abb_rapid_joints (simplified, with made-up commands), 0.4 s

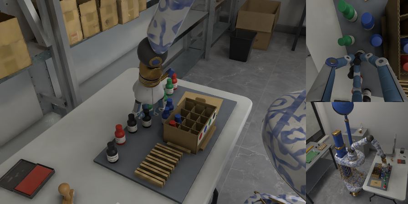R joints -25 52 -6 103 -36 16 -93, 561 119 638, 28 -15 -95, -81 50 -32, 16, tips 0 -15 147, 14 8 147, -15 8 147. Torso joints 412. Base. Camera 90 579 1147, 56 -59 -59, -73 -68 -3
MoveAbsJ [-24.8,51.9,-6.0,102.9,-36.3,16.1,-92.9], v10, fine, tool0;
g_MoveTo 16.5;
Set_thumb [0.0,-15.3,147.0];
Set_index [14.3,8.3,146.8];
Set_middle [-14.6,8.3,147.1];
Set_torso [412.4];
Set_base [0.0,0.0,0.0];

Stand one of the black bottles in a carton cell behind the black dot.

MoveAbsJ [-23.7,49.0,-4.6,103.8,-36.0,18.3,-94.1], v60, fine, tool0;
g_MoveTo 0.2;
Set_thumb [0.0,-4.3,141.0];
Set_index [1.3,0.3,138.8];
Set_middle [-0.7,0.0,139.2];
Set_base [-0.1,0.0,0.0];
